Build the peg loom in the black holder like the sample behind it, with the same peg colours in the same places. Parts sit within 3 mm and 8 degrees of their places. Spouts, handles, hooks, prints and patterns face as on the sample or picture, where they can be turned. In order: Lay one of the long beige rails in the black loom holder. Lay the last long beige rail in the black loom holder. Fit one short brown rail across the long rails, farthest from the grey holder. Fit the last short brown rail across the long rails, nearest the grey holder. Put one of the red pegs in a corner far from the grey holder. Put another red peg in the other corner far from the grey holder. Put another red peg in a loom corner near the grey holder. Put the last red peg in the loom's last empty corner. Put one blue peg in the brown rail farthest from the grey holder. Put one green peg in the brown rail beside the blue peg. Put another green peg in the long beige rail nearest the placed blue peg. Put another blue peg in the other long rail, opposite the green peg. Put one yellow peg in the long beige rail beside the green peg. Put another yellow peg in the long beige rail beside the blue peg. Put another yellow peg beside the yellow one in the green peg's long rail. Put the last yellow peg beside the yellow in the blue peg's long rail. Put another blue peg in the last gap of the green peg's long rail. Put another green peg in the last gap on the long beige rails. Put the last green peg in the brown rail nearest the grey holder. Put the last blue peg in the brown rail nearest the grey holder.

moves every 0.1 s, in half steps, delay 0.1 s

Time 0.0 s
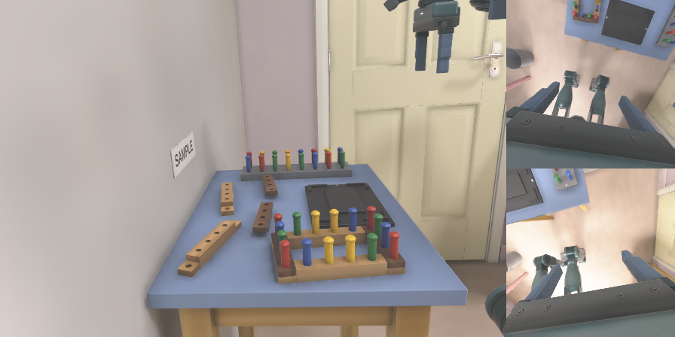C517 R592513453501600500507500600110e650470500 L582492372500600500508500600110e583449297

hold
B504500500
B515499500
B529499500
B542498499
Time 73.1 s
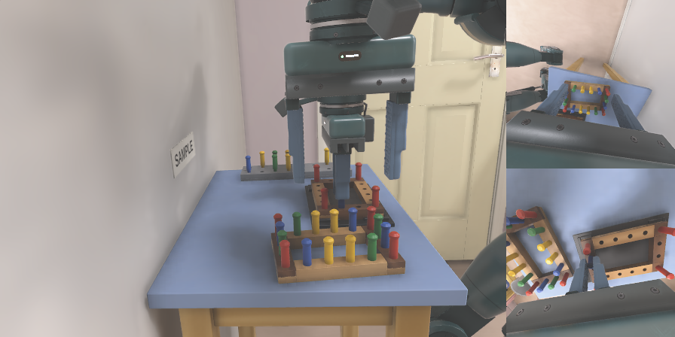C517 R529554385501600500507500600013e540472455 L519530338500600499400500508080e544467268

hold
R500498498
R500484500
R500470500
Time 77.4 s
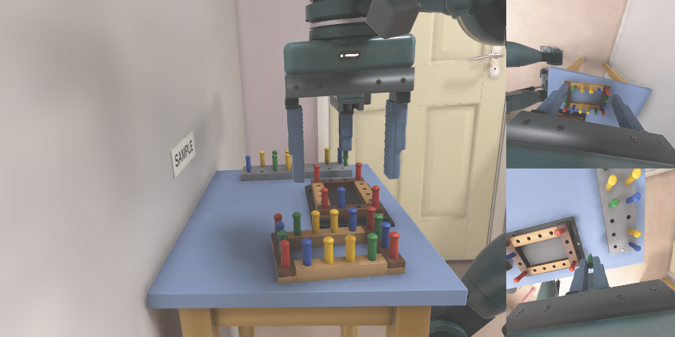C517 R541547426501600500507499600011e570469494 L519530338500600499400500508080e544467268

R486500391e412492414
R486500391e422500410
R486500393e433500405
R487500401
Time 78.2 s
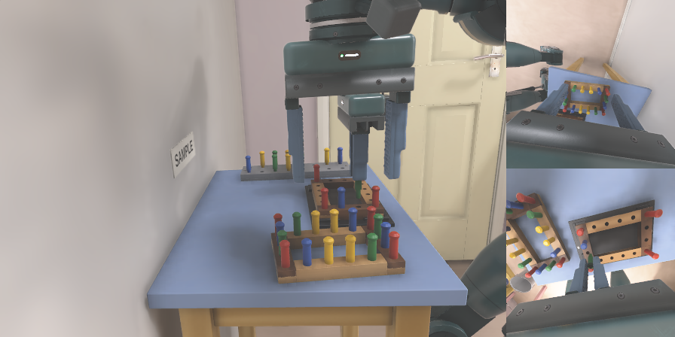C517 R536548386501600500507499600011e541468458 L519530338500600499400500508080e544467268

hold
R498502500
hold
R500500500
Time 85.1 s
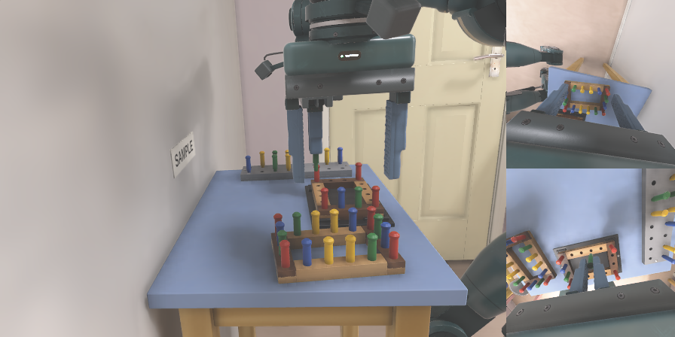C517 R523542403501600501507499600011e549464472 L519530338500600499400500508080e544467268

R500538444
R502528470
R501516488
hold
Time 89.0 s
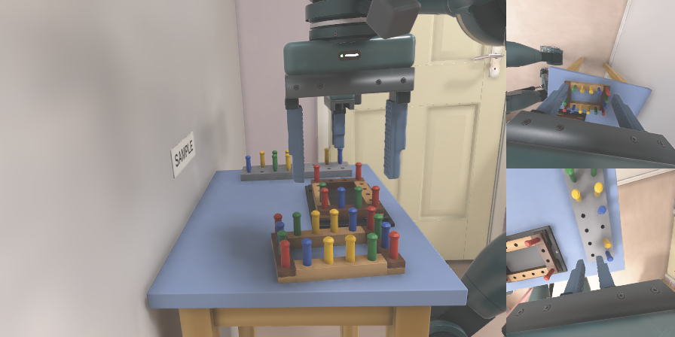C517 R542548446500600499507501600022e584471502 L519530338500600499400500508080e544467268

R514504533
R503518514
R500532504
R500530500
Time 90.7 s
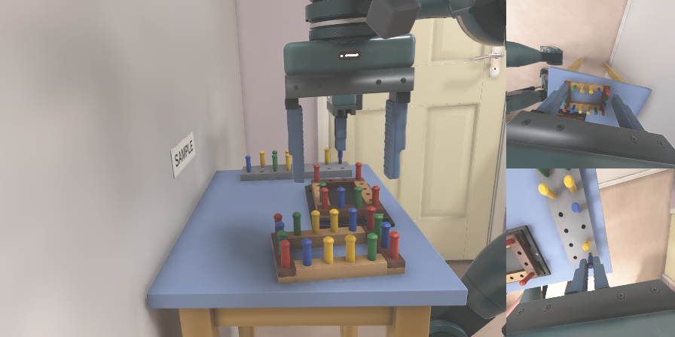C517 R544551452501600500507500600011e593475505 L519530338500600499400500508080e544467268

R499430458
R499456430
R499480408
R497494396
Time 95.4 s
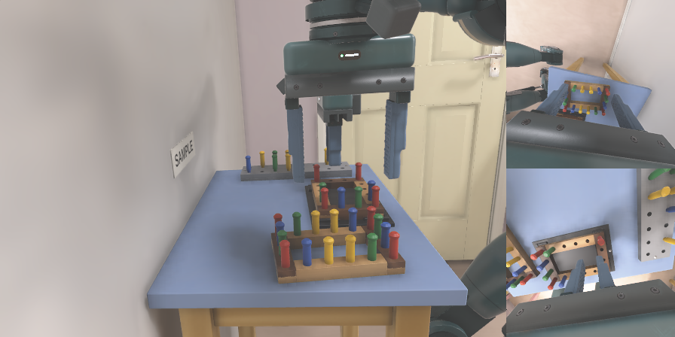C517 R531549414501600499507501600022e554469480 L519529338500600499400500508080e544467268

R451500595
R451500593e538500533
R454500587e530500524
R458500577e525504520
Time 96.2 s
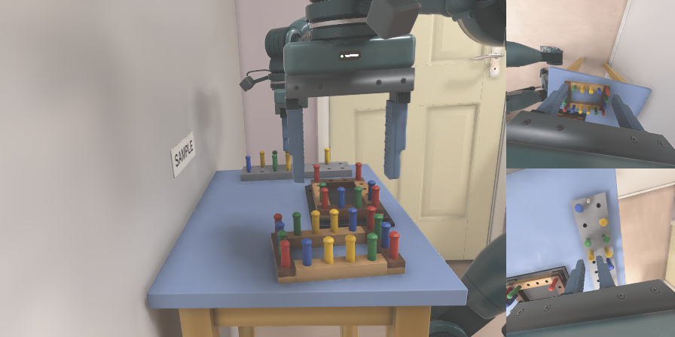C517 R514549446501600500507500600022e568471493 L519530338500600499400500508080e544467268

R500532500
R500522500
R500510500
hold
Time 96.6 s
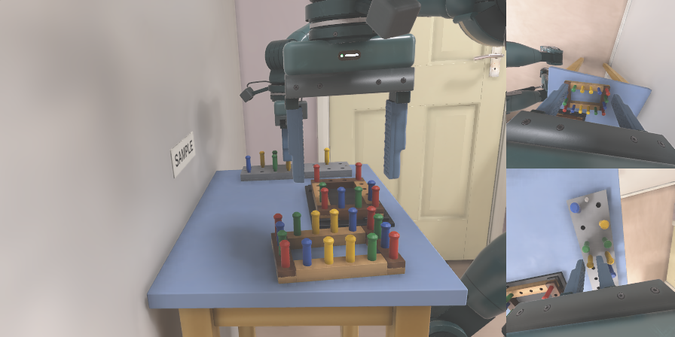C517 R514555446501600500507500600022e567473492 L519530338500600499400500508080e544467268

R500502498
hold
R500500500
hold
R500500500500500500478
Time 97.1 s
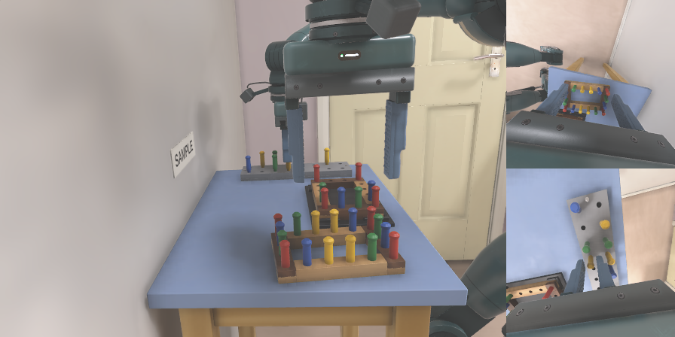C517 R514555446501600500507500600022e567473492 L519530338500600499400500508080e544467268

hold
hold
hold
R500490500
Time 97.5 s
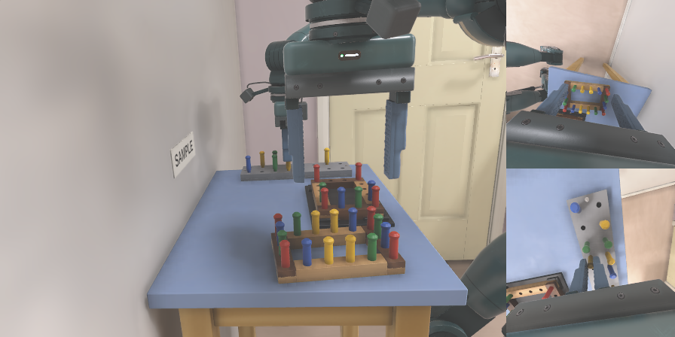C517 R514555446500600500507500600011e567473492 L519530338500600499400500508080e544467268

R500474500
R502460494
R503452482
R507462460
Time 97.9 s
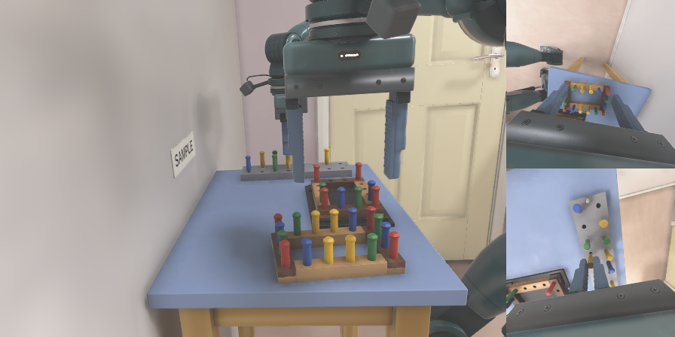C517 R514550445500600500507500600011e568472493 L519530338500600499400500508080e544467268

R513482431e470480474
R518496409
R521500399
R521502395
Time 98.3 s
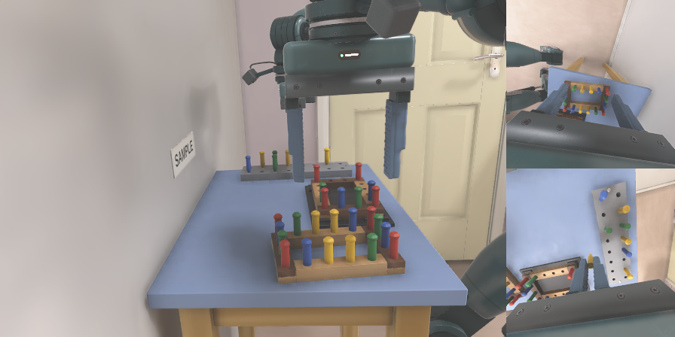C517 R517545431500600500507499600011e562468488 L519529338500600499400500508080e544467268

R521500395
R521504401
R518510413e456500439
R513516437e467500450
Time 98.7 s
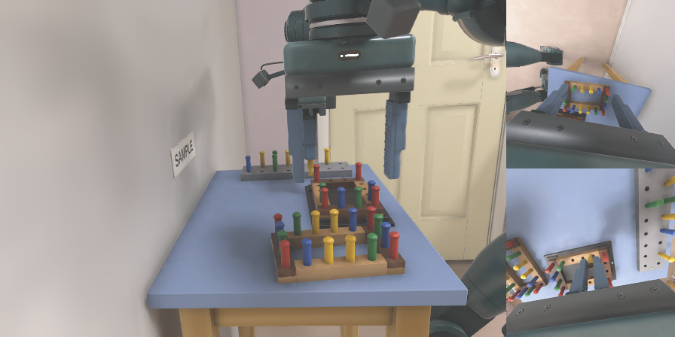C517 R522546406501600501507499600011e548468471 L519530338500600499400500508080e544467268

R507520462e480506469
R503516484e491510487
hold
hold
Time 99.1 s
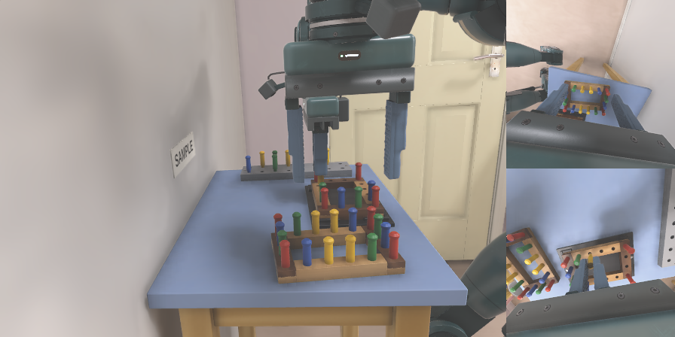C517 R524549399501600501507499600011e545469467 L519530338500600499400500508080e544467268

R500500500
hold
R500502500
R500506500
R498510500
R500516500
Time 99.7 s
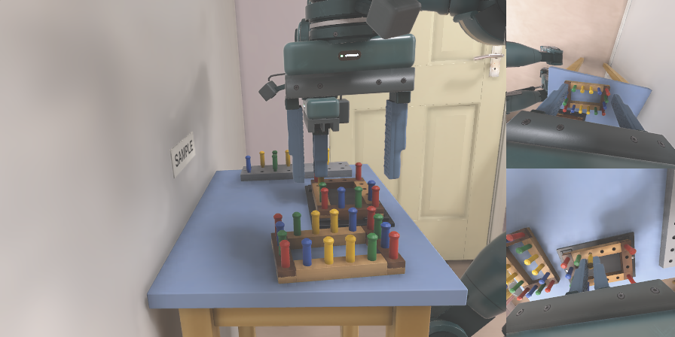C517 R524550399501600500507500600011e545469467 L519530338500600499400500508080e544467268

R500520502
R500520502
R500520502500500498500
R502522502
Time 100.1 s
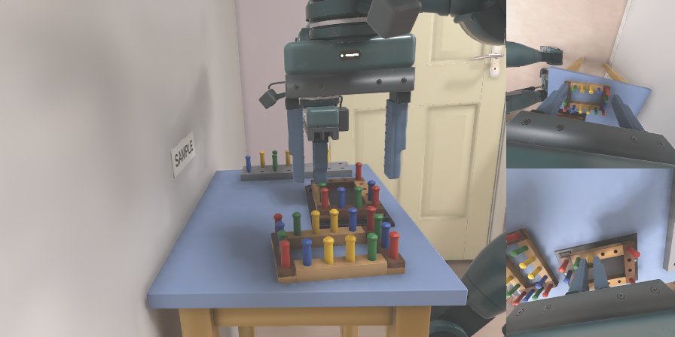C517 R524553399500600500507500600011e545471467 L519529338500600499400500508080e544467268

R502520502
hold
hold
R500510502
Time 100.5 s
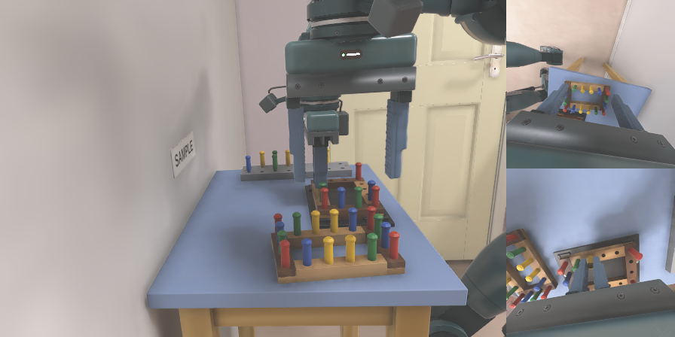C517 R524555399501600500507500600011e544472466 L519529338500600499400500508080e544467268

R500502502500502500510
R500502500500502500505
hold
hold
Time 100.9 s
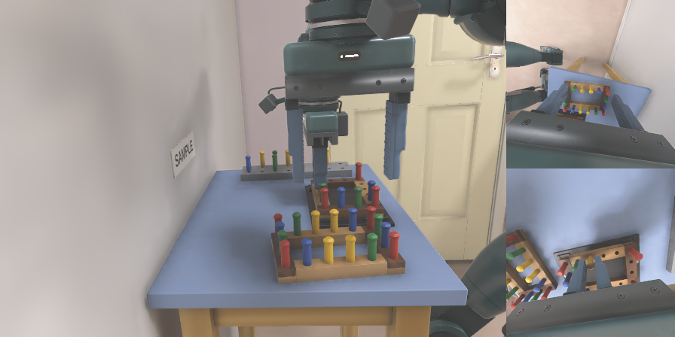C517 R524555399501600500508500600016e545472466 L519530338500600499400500508080e544467268

R500496500
R500482500
R500468500
R500466502
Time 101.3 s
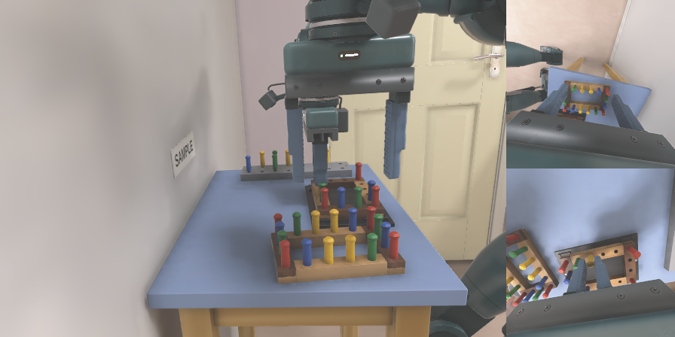C517 R524552399501600500508500600016e545471467 L519529338500600499400500508080e544467268

R502472506
R506486525
R511496545500498500506
R517500571
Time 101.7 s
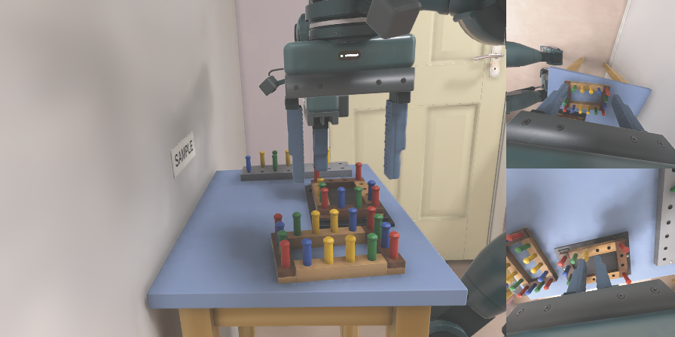C517 R525547403501600500508500600016e547469470 L519530338500600499400500508080e544467268

R524500592e557494570
R527500602e573494579
R525500602e579502576
R525500602
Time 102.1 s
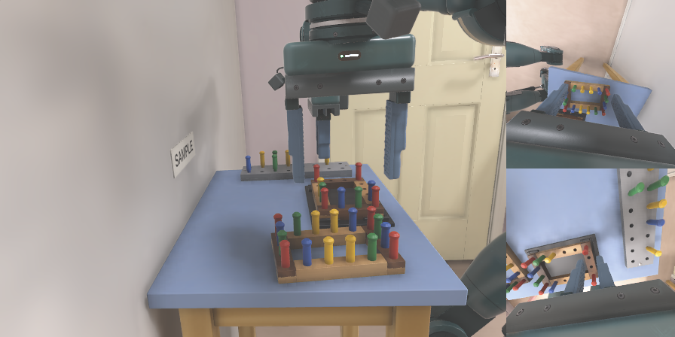C517 R529547423501600499507501600022e559468485 L519530338500600499400500508080e544467268

R525500602
R525502598
R522502588
R517502565
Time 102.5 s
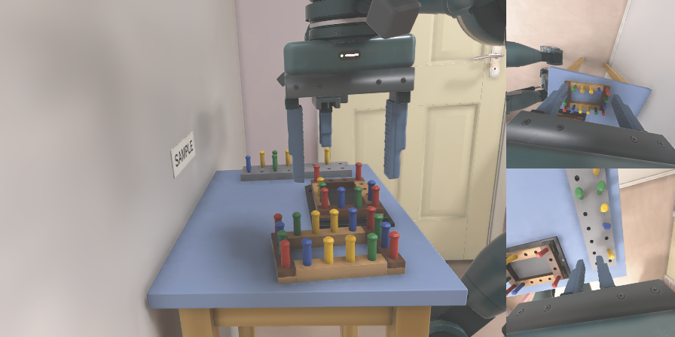C517 R535547445501600499507501600022e579471500 L519529338500600499400500508080e544467268

R511506541
R505524518
R500538506
R498534500e486502495
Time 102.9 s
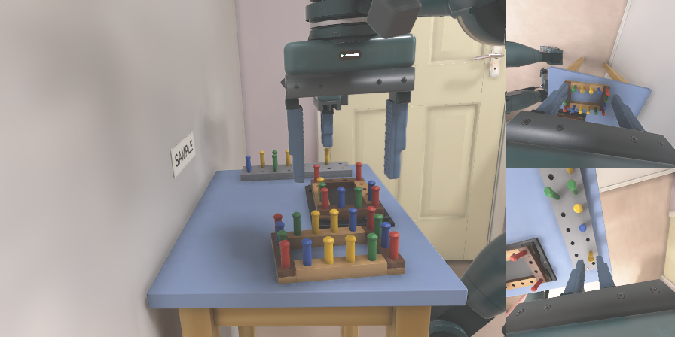C517 R537551453501600499507501600022e588474504 L519530338500600499400500508080e544467268

R500524500
R500510500
hold
hold
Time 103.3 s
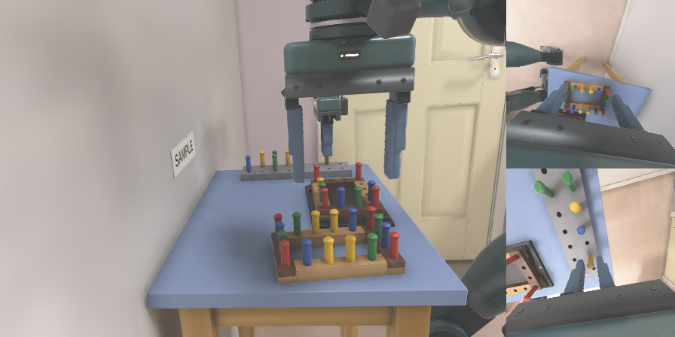C517 R537555453501600500507500600022e586474503 L519530338500600499400500508080e544467268

R500500500500500500478
hold
hold
hold
hold
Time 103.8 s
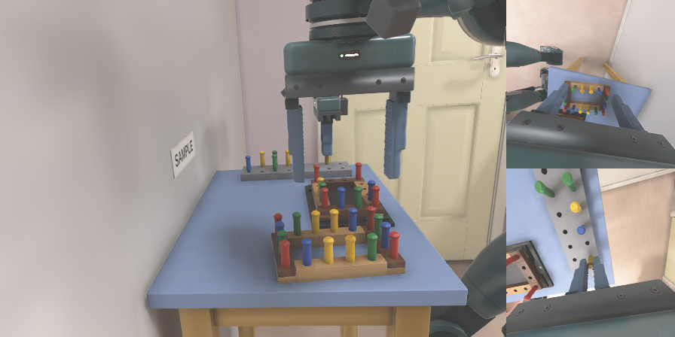C517 R537555453501600500507500600011e586474503 L519530338500600499400500508080e544467268

hold
R500492500
R500476500
R500464494
R503462486
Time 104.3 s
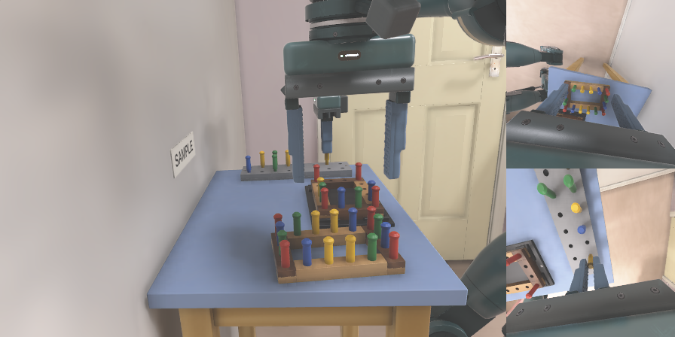C517 R536553453501600500507500600011e587474503 L519530338500600499400500508080e544467268

R504472468
R506488440
R508496416e434482469
R509500400e417480454
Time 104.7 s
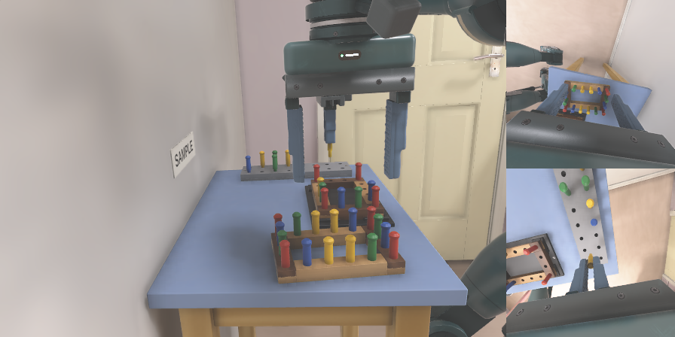C517 R538547445501600500507500600011e583472502 L519529338500600499400500508080e544467268

R511500395e414484446
R514500393e412488436
R512500393
R511500395
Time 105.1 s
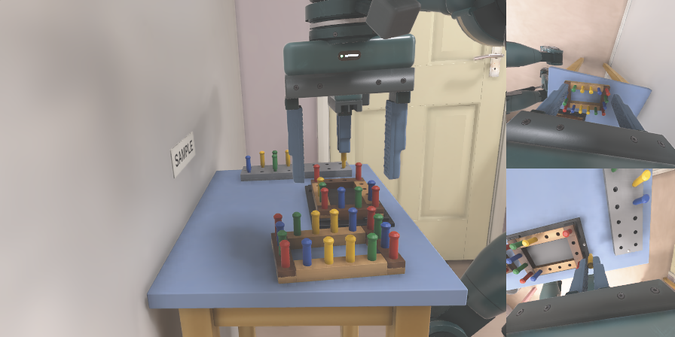C517 R540547423501600500507499600011e564468490 L519529338500600499400500508080e544467268

R511502405
R510502418
R506506442
R502512470
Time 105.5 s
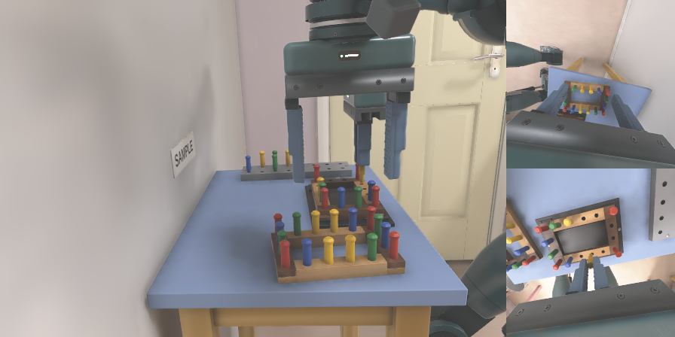C517 R543547402501600500507499600011e549468473 L519530338500600499400500508080e544467268

R501514490500500500500
hold
hold
hold
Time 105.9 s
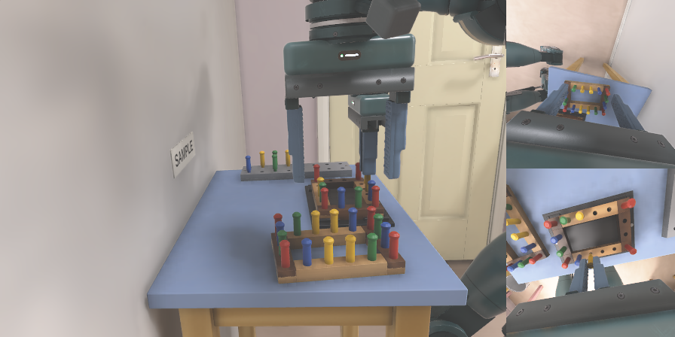C517 R543549398501600500507500600011e546469469 L519530338500600499400500508080e544467268

R502502500
R502506500
R502514502
R500518502e498504498
R500520502e498504498
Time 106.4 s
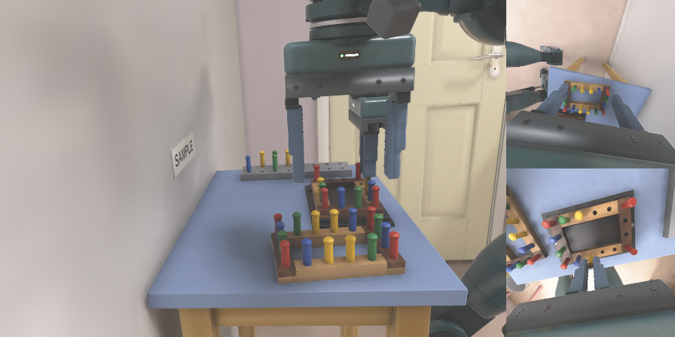C517 R544551398501600500507500600011e546470469 L519530338500600499400500508080e544467268

R500520502
R500522502
R502522502
R502516502
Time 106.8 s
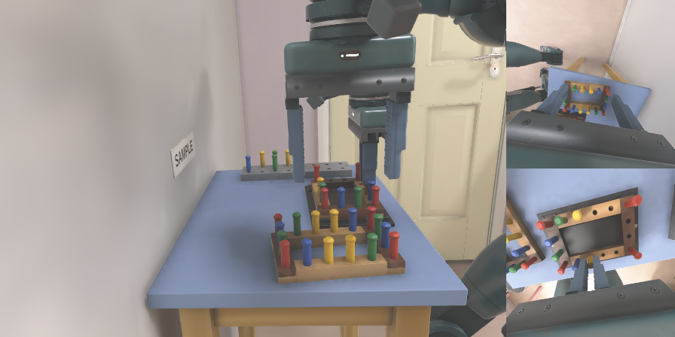C517 R543554398501600500507500600011e546471468 L519530338500600499400500508080e545467268

hold
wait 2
R500508502
R500502502500500500510
R500500500500500500505
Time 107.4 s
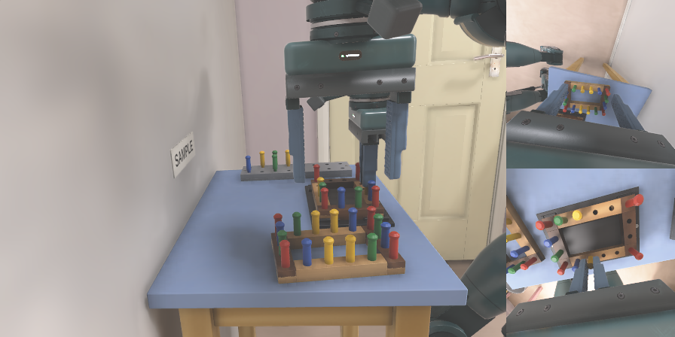C517 R544555398501600500507500600011e545472468 L519530338500600499400500508080e544467268

hold
hold
R500496500
R500484500
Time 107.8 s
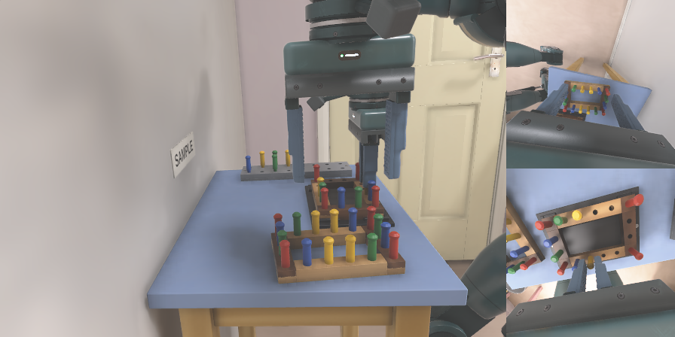C517 R544555398501600500507500600016e545472468 L519529338500600499400500508080e545467268

R500472500
R500472500
R500480504
R493490514
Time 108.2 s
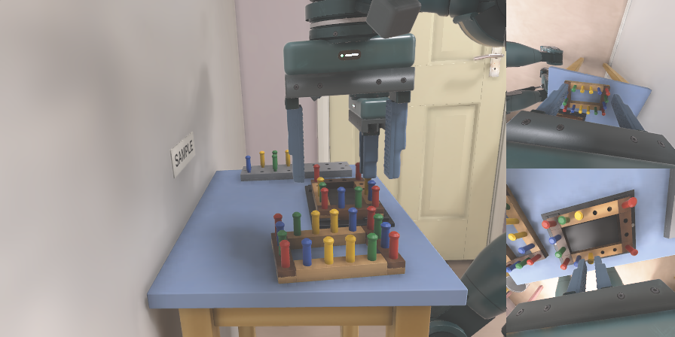C517 R544550398501600500507500600016e546469469 L519529338500600499400500508080e545467268

R486498527500500500506
R474500552
R463500576
R456500589e552496562
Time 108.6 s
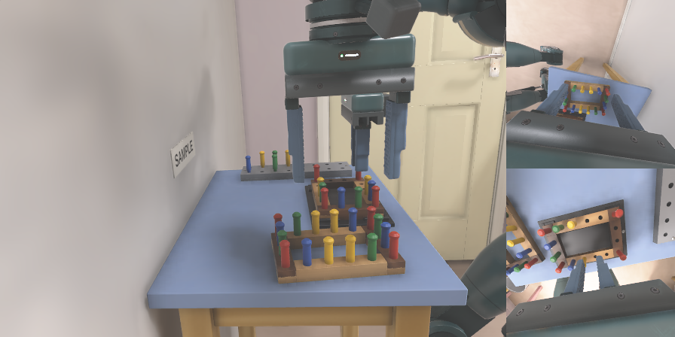C517 R540549404501600500507500600022e550469475 L519530338500600499400500508080e545467268

R453500595
R451500595
R453502595
R453500595
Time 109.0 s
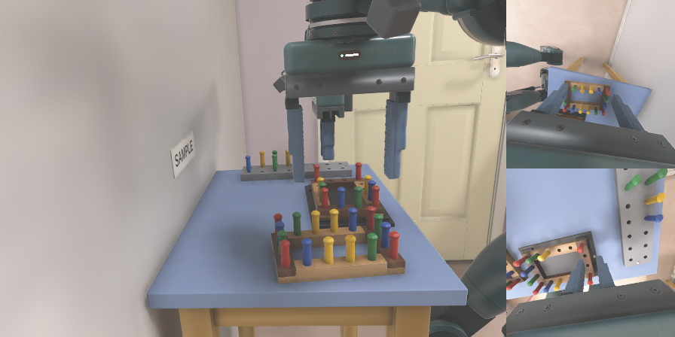C517 R530549425501600499507500600022e562469488 L519530338500600499400500508080e544467268

R453500595
R455500591
R460500581e521500514
R470500560
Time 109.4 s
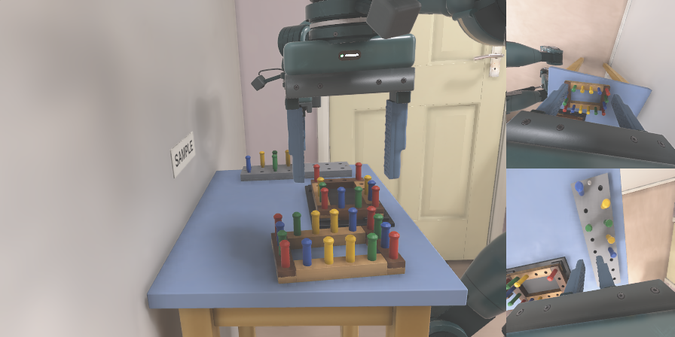C517 R519549445501600499507501600022e571471495 L519530338500600499400500508080e544467268

R481502537
R491518517
R496532504
R500530500
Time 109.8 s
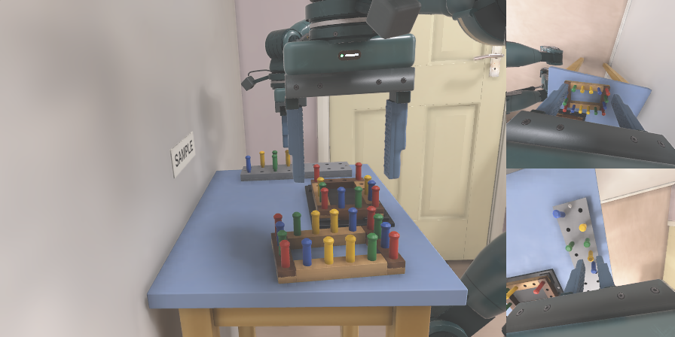C517 R514551455501600499507501600022e572472496 L519529338500600499400500508080e544467268

R500520500
R500512500
hold
hold
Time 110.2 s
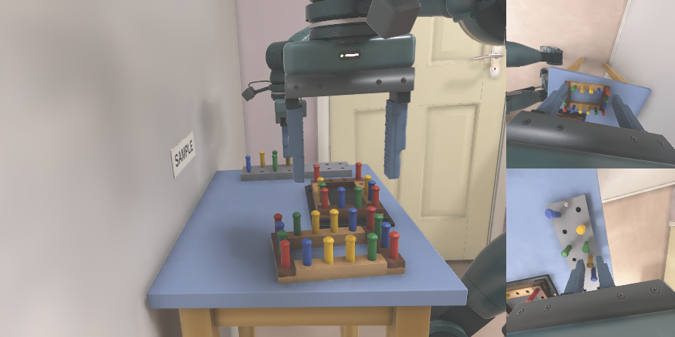C517 R514555454501600500507500600022e572474496 L519530338500600499400500508080e544467268

hold
R500500500500500500478
hold
hold
hold
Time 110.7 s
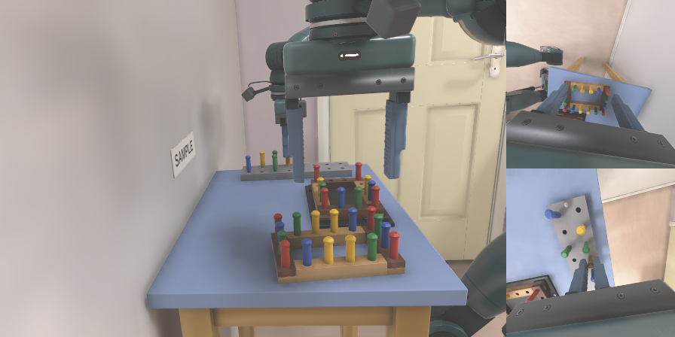C517 R514555454501600500507500600012e572474496 L519530338500600499400500508080e544467268

hold
hold
R500490500
R500474500
R503452492
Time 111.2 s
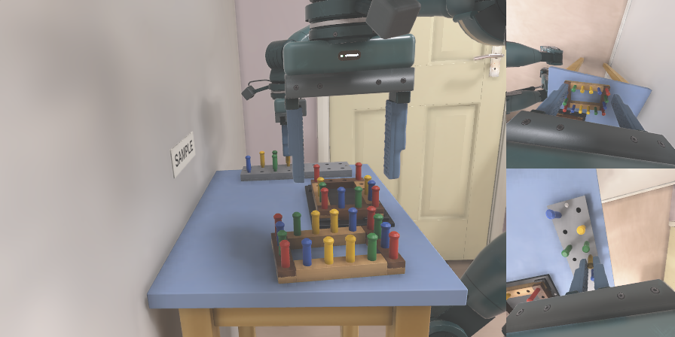C517 R514554454501600500507500600011e572473496 L519530338500600499400500508080e544467268

R505432480
R509436459e491470489
R513462429e475472480
R516484409
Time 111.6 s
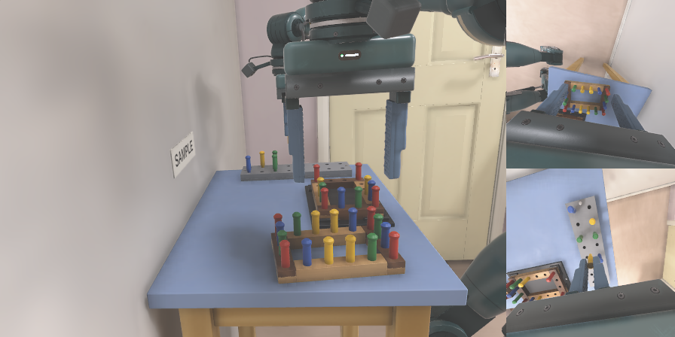C517 R516541448500600500507500600011e572468496 L519530338500600499400500508080e544467268

R519494397
R522500393
R522500393
R519504399e446488442
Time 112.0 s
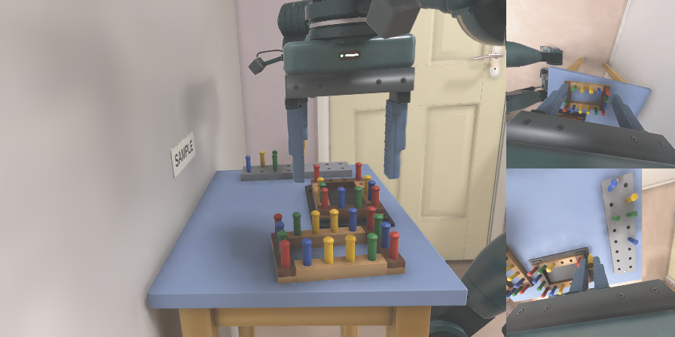C517 R520540425501600500507499600011e562465487 L519530338500600499400500508080e544467268

R517506407
R513518429
R509538457
R503544480
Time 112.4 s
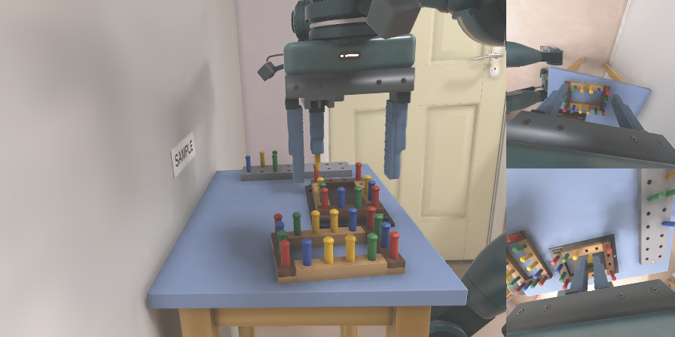C517 R524543407501600501507499600011e551464475 L519530338500600499400500508080e544467268

R500532494
R500518500
hold
hold
